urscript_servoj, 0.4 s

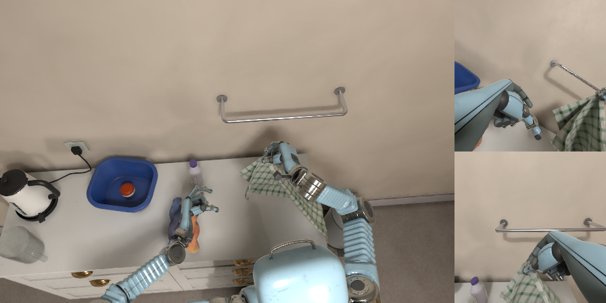R joints 62 31 -21 127 34 -104 90, 528 0 1223, 12 62 -77, 98 -20 0, 0, tips 18 78 126, 18 96 126, 7 71 70, -10 65 58, -22 62 51. L joints -16 97 -11 137 134 23 21, 440 204 1096, 24 -91 -33, -97 -25 0, 31, tips 17 -48 128, 16 -124 128, 7 -69 82, -9 -63 71, -20 -61 63. Torso joints 443. Camera -44 156 2232, 52 -2 -86, -7 -100 -2
servoj([1.0745, 0.5458, -0.3656, 2.2128, 0.5907, -1.8221, 1.5749]) # right
rq_move(255) # right
set_thumb([0.018, 0.078, 0.126]) # right
set_index([0.018, 0.096, 0.126]) # right
set_middle([0.007, 0.071, 0.070]) # right
set_ring([-0.010, 0.065, 0.058]) # right
set_little([-0.022, 0.062, 0.051]) # right
servoj([-0.2839, 1.6916, -0.1833, 2.3957, 2.3447, 0.4066, 0.3663]) # left
rq_move(181) # left
set_thumb([0.017, -0.048, 0.128]) # left
set_index([0.016, -0.124, 0.128]) # left
set_middle([0.007, -0.069, 0.082]) # left
set_ring([-0.009, -0.063, 0.071]) # left
set_little([-0.020, -0.061, 0.063]) # left
set_torso([0.443])

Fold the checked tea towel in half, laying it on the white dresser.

servoj([1.1109, 0.5158, -0.4142, 2.1735, 0.5204, -1.8499, 1.6200]) # right
set_thumb([0.017, 0.094, 0.120]) # right
set_index([0.021, 0.080, 0.121]) # right
set_middle([0.008, 0.069, 0.067]) # right
set_little([-0.022, 0.062, 0.050]) # right
servoj([-0.2861, 1.6889, -0.1789, 2.3944, 2.3410, 0.4025, 0.3684]) # left
rq_move(191) # left
set_thumb([0.017, -0.053, 0.128]) # left
set_index([0.016, -0.122, 0.128]) # left
set_middle([0.007, -0.069, 0.080]) # left
set_ring([-0.010, -0.063, 0.070]) # left
set_little([-0.020, -0.060, 0.062]) # left
